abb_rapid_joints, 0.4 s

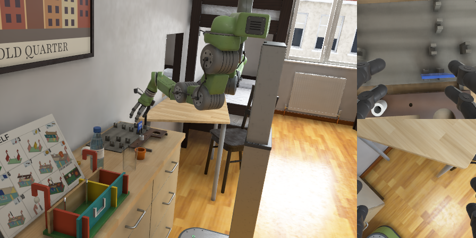R joints 91 -6 85 32 58 -115 87, 161 -722 224, 34 -28 -90, -71 -71 -5, 126, tips 18 -74 147, 18 74 147, -18 74 147, -18 -74 147. L joints -44 13 58 25 11 -92 158, 556 -169 121, 42 -2 -91, -7 -100 -1, 75, tips 19 46 146, 18 -46 147, -18 -46 146, -18 46 147. Torso joints 760. Base. Camera -92 1393 686, 24 -92 -32, -96 -28 9
T_ROB_R: MoveAbsJ [90.8,-6.0,84.8,32.2,58.4,-114.8,87.3], vmax, fine, tool0;
T_ROB_R: g_MoveTo 126.1;
T_ROB_R: Set_thumb [18.4,-73.9,146.7];
T_ROB_R: Set_index [18.4,73.7,146.7];
T_ROB_R: Set_middle [-18.4,73.7,146.7];
T_ROB_R: Set_ring [-18.4,-73.7,146.7];
T_ROB_L: MoveAbsJ [-44.1,13.3,57.8,24.7,11.1,-92.3,158.3], vmax, fine, tool0;
T_ROB_L: g_MoveTo 75.3;
T_ROB_L: Set_thumb [18.6,45.7,146.2];
T_ROB_L: Set_index [18.4,-45.6,146.6];
T_ROB_L: Set_middle [-18.4,-46.0,146.2];
T_ROB_L: Set_ring [-18.4,45.9,146.6];
Set_torso [759.6];
Set_base [0.0,0.0,0.0];

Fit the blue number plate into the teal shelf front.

T_ROB_R: MoveAbsJ [90.9,-6.3,85.2,32.3,58.6,-115.0,87.4], vmax, fine, tool0;
T_ROB_R: Set_thumb [18.4,-73.8,146.7];
T_ROB_R: Set_index [18.4,73.6,146.7];
T_ROB_R: Set_middle [-18.4,73.6,146.7];
T_ROB_R: Set_ring [-18.4,-73.6,146.7];
T_ROB_L: MoveAbsJ [-46.8,26.2,44.9,18.7,5.0,-85.3,164.8], vmax, fine, tool0;
T_ROB_L: Set_thumb [18.6,45.1,146.2];
T_ROB_L: Set_index [18.4,-45.9,146.6];
T_ROB_L: Set_middle [-18.4,-46.3,146.1];
Set_base [0.0,-0.1,0.0];
